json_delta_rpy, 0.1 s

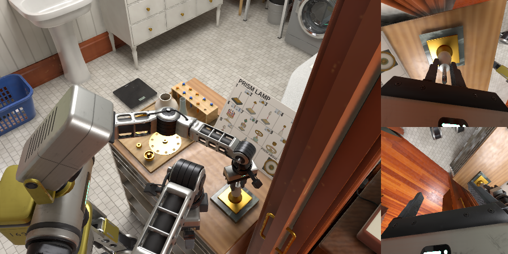R 389 -109 399, 0 0 -100, 0 100 0, 110. L 583 149 117, 0 0 -100, -96 -27 0, 29. Base. Camera 378 -453 1151, 3 66 -75, 100 -5 0

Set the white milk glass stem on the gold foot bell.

{"left": {"grip": 0.41}}
